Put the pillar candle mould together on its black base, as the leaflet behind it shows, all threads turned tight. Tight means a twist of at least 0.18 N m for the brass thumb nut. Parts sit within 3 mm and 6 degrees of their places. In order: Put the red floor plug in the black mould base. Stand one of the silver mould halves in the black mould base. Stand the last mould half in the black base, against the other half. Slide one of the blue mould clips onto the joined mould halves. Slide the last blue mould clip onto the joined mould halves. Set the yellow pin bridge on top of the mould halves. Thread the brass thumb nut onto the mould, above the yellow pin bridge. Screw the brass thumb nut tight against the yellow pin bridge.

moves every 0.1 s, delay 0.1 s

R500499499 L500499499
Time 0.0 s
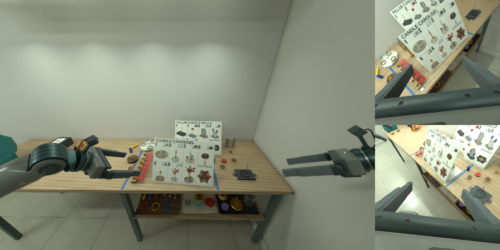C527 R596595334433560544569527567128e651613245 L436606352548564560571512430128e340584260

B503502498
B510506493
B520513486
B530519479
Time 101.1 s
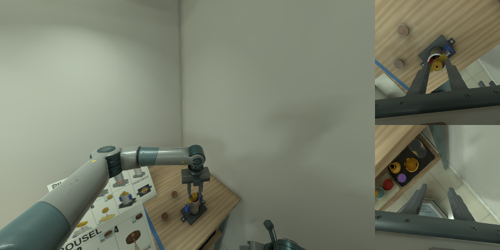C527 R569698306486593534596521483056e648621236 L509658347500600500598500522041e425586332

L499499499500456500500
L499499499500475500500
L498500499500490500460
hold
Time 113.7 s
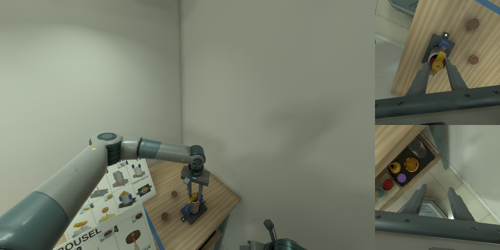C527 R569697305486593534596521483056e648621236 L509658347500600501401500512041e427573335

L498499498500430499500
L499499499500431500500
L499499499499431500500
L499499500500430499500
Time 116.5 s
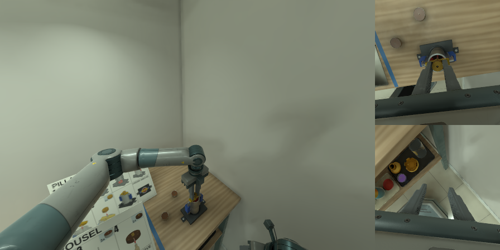C527 R569697306486593534596521483056e648621236 L509658347500600500585500553026e426588332

L500499500501566499500e501487503
L500499500501568499500
L500499500500568499500
L500499500500568500500
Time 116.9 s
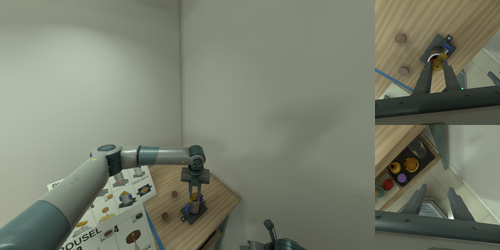C527 R569697306486593534596521483056e648621236 L509658347500600500595500469026e426583333

L500499500500568500500
L500499500500569500500
L500499500500569499500
L500499500500569500500
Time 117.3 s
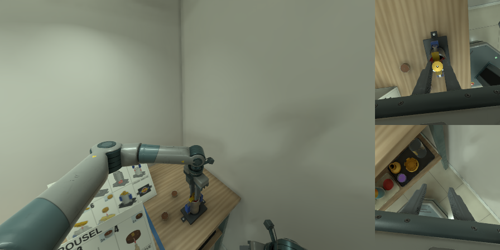C527 R569697306486593534596521483056e648621236 L509659347500600500551500414026e426581334

L500499500500568500500
L500499500500568500500e502489502
L500499500500568500500
L500499500500569500500
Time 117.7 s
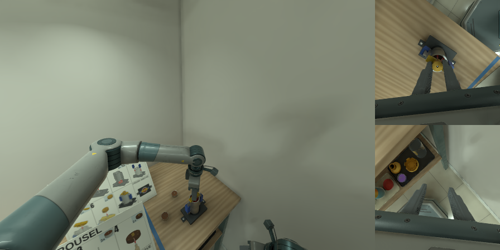C527 R569697306486593534596521483056e648621236 L509658347500600500463500407026e426577334

L500499500500569500500
L500499500500567500500
L500499500500561500500
L500499500500552500500
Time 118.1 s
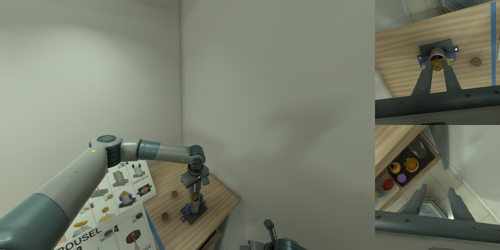C527 R569697306486593534596521483056e648621236 L509658347500600500408500461026e426574335

L500499500500539500500
L500499500500528500500
L500499500500523500500
L500499500501523500500
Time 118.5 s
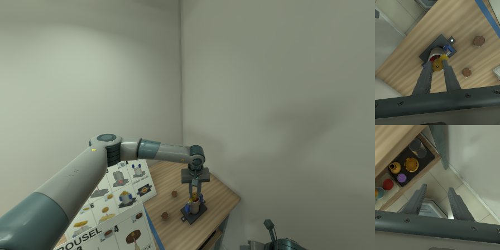C527 R569697306486593534596521483056e648621236 L509658347500600500400500497026e427574335

L500499500501524500500
L500499500501524500500
L500499500501524500500
L500499500501525500500
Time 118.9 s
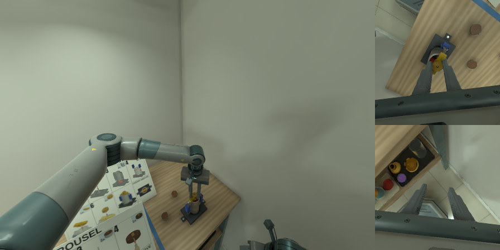C527 R569697306486593534596521483056e648621236 L509658347500600500403500525026e427573335

L500499500501525500500
L500499500501525500500
L500499500501522500500
L500499500501519500500e504494501
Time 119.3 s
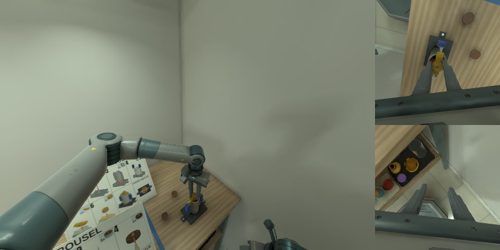C527 R569697306486593534596521483056e648621236 L509658347500600500414500551026e427572335

L500499500501513500500
hold
hold
hold
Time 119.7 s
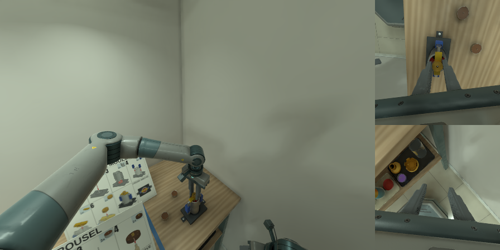C527 R569697306486593534596521483056e648621236 L509658347500600500421500562026e427571335

L500499500501501500524
hold
hold
L499499499500501500500
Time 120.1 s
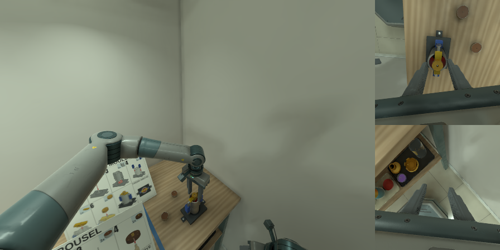C527 R569697305486593534596521483056e648621236 L509658347500600500422500562050e427571335

hold
L499496499
L499491499
L499483499
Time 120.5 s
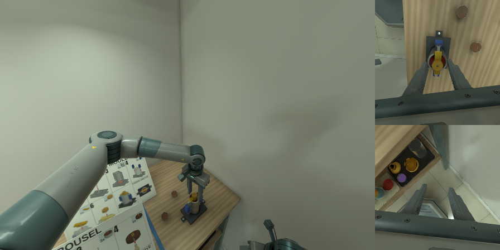C527 R569697305486593534596521483056e648621236 L509657347500600500422500563050e427570335

L498475497500500500506
L494463492
L490454485500500500519
L484450474
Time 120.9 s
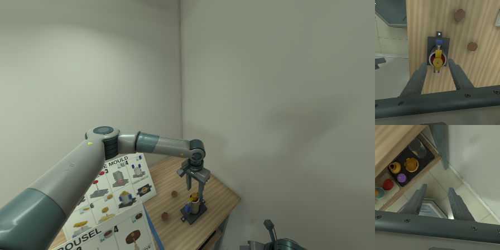C527 R569697305486593534596521483056e648621236 L508646345500600500422500562075e424563335

L480452467
L480460467
L483469472
L488479481
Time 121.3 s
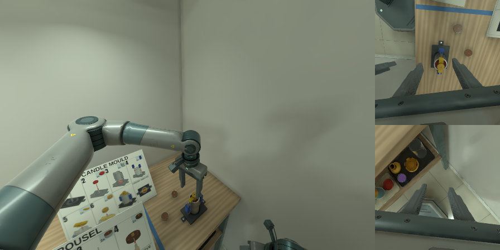C527 R569697306486593534596521483056e648621236 L502632335501600501422500563075e417554333

L493487489
L496494494
hold
hold
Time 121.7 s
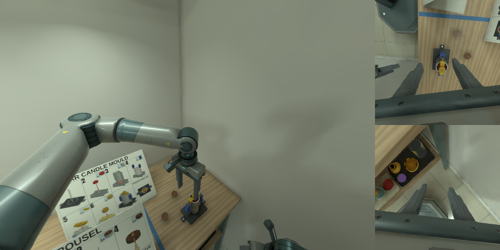C527 R569697306486593534596521483056e648621236 L500629332500600500422500563075e415552333

L499499499
hold
hold
hold
